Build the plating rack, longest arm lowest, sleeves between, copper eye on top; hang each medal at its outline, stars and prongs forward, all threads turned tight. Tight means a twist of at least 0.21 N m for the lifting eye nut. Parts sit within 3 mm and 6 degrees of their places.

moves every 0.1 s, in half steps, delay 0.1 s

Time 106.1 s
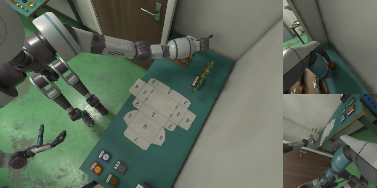C570 R349774287526502597593526475119t521486652i530630654m506630655e229692246 L600789466520595524574502433020t521472653i523418655m509445592e499730408

Lt500495500i500506500
Lt500494500i501507500
Lt500498500i500502500
Lt500494499i501505498
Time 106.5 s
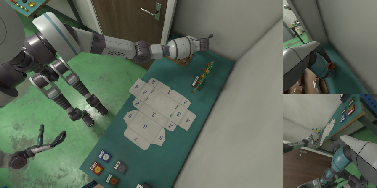C570 R349774287526502597593526475119t521486652i530630654m506630655e229692246 L600789466520595524574501433016t521471654i523424656m509445592e499730408

Lt500491498i501508497m500500496
Lt501488498i502510497
Lm500500496
Lt501487498m500500496
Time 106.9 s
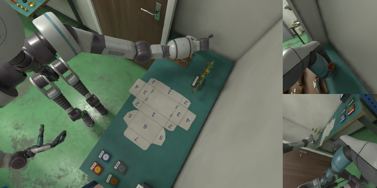C570 R349774287526502597593526475119t521486652i530630654m506630655e229692246 L600789466520595524574501433015t521471654i524426655m509445589e499730408

Lm500500496
Lm500500496
Lm500500496
hold
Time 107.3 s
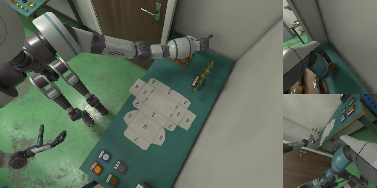C570 R349774287526502597593526475119t521486652i530630654m506630655e229692246 L600789466520595524574501433014t522470654i524425655m509445585e499730408

L498504501m500500496
L498492501
L502468496501506502500
L504438488497514499500t501492498i501507498m500499498
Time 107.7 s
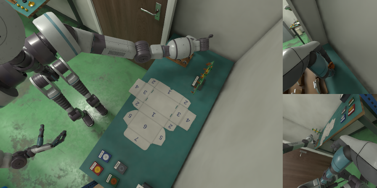C570 R349774287526502597593527475119t521486652i530630654m506630655e229692245 L600789466519595524574502433014t522469654i524425655m509445580e499731408

L507416477493526497500t501494499i500505499m500499500
L514404465492538495500i500506498m500500502
L518404456490544495500t501492499i501507498
L519406451490548495500t501491498i502509497m500500501
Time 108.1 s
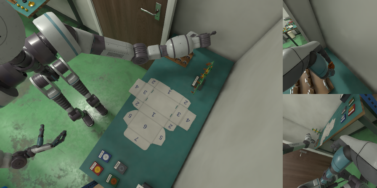C570 R349774287526502597593526475119t521486652i530630654m506630655e229692246 L602770460526595515558497418015t522469654i524424655m509445580e493739408

L519408448490548495500t501490498m500500499e485516509
L516412443491548494500t501489497i501510497m500499498e492508510
L515416437492546495500e497504502
L515418429494544494500t501489498i501511497e501500497
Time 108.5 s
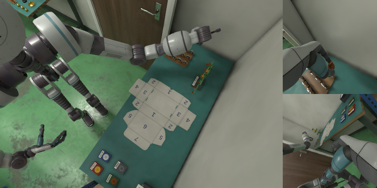C570 R349774287526502597593527475119t521486652i530630654m506630655e229692245 L606753449531595500530490405014t522469653i524424655m509444580e491741410

L514424423495544496500
L513428419497546495500
L508434415500548496500
L507440409502550496500
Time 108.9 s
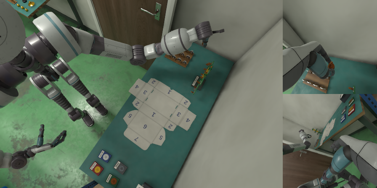C570 R349774287526502597593527475119t521486652i530630654m506630655e229692245 L609736433532594487497487401014t522469653i524424655m509444579e491741408

L505448405502552496500
L503456399504554495500
L501466396508556495500e494506499
L497472393510556494500e495506503
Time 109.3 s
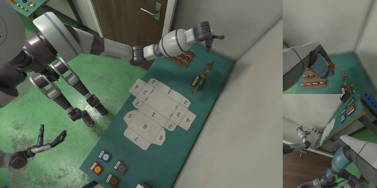C570 R349774287526502597593527475119t521486652i530630654m506630655e229692245 L610725412528594479460491409014t522469653i524424655m509444579e491741407

L496478399510554494500
L496482411510548496500
L497486431505538497500
L498490454502526499500
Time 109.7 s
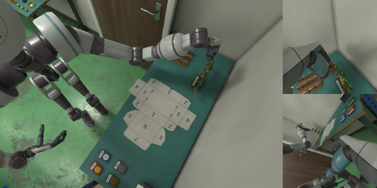C570 R349774287526502597593527475119t521486652i530630654m506630655e229692245 L609720391523595478429501430014t522469654i524424655m509444579e491742407

L500494477501514497500
L502498492
hold
L500500500498500501500
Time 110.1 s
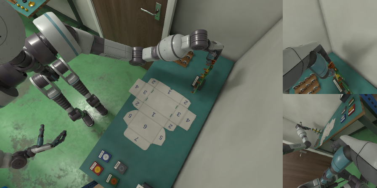C570 R349774287526502597593527475119t521486652i530630654m506630655e229692245 L609719385521595478420503439014t522469654i524424655m509444579e491742407

L500500500
hold
hold
hold
L506502494496504500500
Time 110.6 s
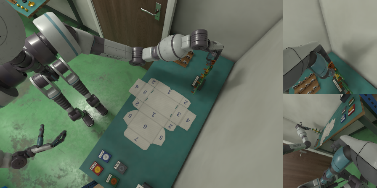C570 R349774287526502597593527475119t521486652i530630654m506630655e229692245 L609719384521595477420503440014t522469654i524424655m509444579e491742406

L510506486494508501500
L510512486496506500500
L507516493497502499500
L503520498498502501500
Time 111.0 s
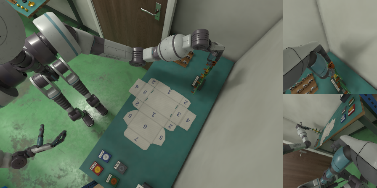C570 R349774287526502597593527475119t521486652i530630654m506630655e229692245 L610720382519594473418501442014t522469654i524424655m509444579e491742405

L500518500
L500512500500504500500
L501508502499510498500
L504504502499530498500
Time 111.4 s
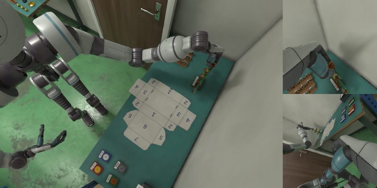C570 R349774287526502597593527475119t521486652i530630654m506630655e229692245 L611724382518594472417500444014t522469654i524424655m509444579e490743405

L506500501500550500500
L507502500500568500500
L509502499498578501500
L508502497497582499500
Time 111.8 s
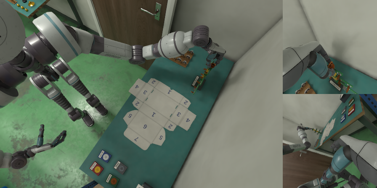C570 R349774287526502597593527475119t521486652i530630654m506630655e229692245 L611724382509594468404500474014t522469654i524425655m509444579e490741411

L508502495496582500500
L506502494496578500500t499489497
L506502494497572499500
L503502493497556499500
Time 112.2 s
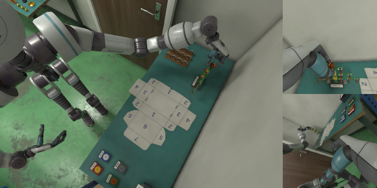C570 R349774287526502597593527475119t521486652i530630654m506630655e229692245 L612724381489594468405499531014t522469654i524424655m509444579e497730417

L502500496498536501500
L501500497500516500500
hold
hold
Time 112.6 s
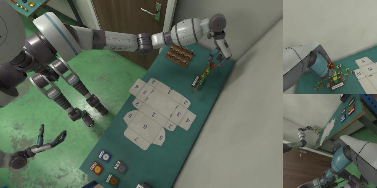C570 R349774287526502597593527475119t521486652i530630654m506630655e229692245 L612724380480594472418500557014t522469653i524425655m509444579e502721417

Lt500492499i501508498
Lt500497500i500503500
Lt500501500i500499500
hold
L500502500i500499499
Lt500501500
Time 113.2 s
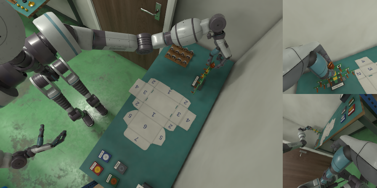C570 R349774287526502597593527475119t521486652i530630654m506630655e229692245 L612724380480594472418500557017t521471653i524423655m509444579e502722417

Lt500503500i499497500
Lt500507500i499491500m500501503
Lt500508500i498487500m500501504
Lt500505500m500501509
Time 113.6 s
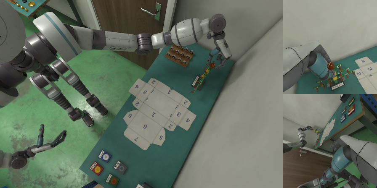C570 R349774287526502597593527475119t521486652i530630654m506630655e229692245 L612724380480594472418500557024t521475653i523417655m509445581e502722417

Lt500501500i499495500m500501509
Lt500498500i500499500m499501508
L500498500t500497500m499500505
L500492500t500497500
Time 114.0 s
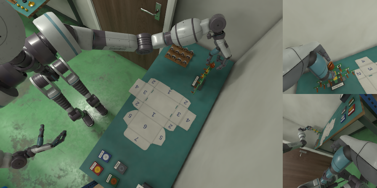C570 R349774287526502597593527475119t521486652i530630654m506630655e229692245 L612724380480594472418500557029t521477653i522410655m509446591e502722417

L497488499500502493500
L493490500501500476500
L487498498504500460500
L481504500505498447500e435594510
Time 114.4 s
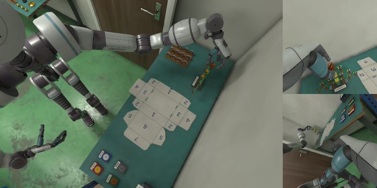C570 R349774287526502597593527475119t521486652i530630654m506630655e229692245 L612723380491596473419509557027t521475653i522409655m508446592e500724418

L479506501506498442500e426600501
L484508501504498453500e436580500
L491506501502500468500
L497504502502500485500
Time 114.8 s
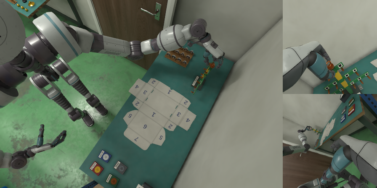C570 R349774287526502597593527475119t521486652i530630654m506630655e229692245 L610723380526594477426535557027t521475653i522409655m508446592e487743420

L498504501501500494500
hold
hold
hold
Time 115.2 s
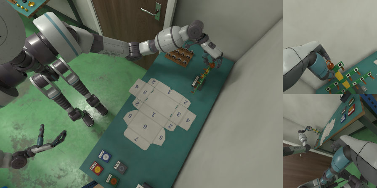C570 R349774287526502597593527475119t521486652i530630654m506630655e229692245 L610724380531592477428538558027t521475653i522409655m508446592e484746420

L508500514498496501500
L512500528498492501500
L508500535
L498502532
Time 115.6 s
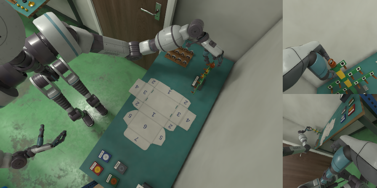C570 R349774287526502597593527475119t521486652i530630654m506630655e229692245 L611724384531592477426538555027t521475653i522409655m508446592e484746420

L491500512
L488500489
L486500478
L486502481
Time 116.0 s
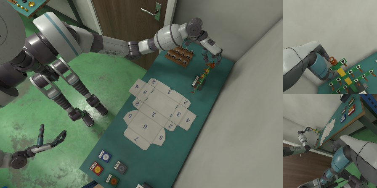C570 R349774287526502597593527475119t521486652i530630654m506630655e229692245 L609724385531592477426538555027t521475653i522409655m508446592e483746422

L484500482
L481500484
L477500489
L474500495
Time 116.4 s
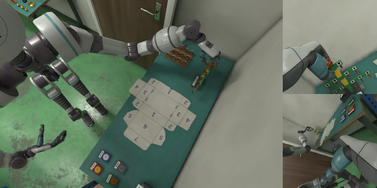C570 R349774287526502597593527475119t521486652i530630654m506630655e229692245 L605724381531592478426538555028t521475653i522407655m508446593e480749421

L473500505i500503499
L476498515e487510501
L484498524i500505499
L495500529i500506499
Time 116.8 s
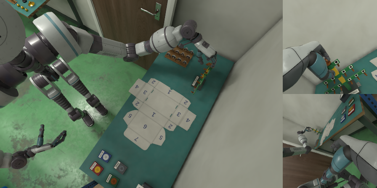C570 R349774287526502597593527475119t521486652i530630654m506630655e229692245 L601724383531592477426538555028t521475653i522407655m508446593e478751421

L506502529
L516500525i500504500
L525500517
L531500509500498500500i499499501
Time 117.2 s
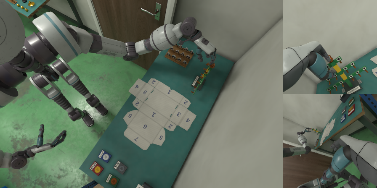C570 R349774287526502597593526475119t521486652i530630654m506630655e229692246 L602724388531592477426538555025t521475653i523414654m508446592e477751423

L530502495i499496501
L524502485i499495501
L516502476i499494501
L507502470i499493500
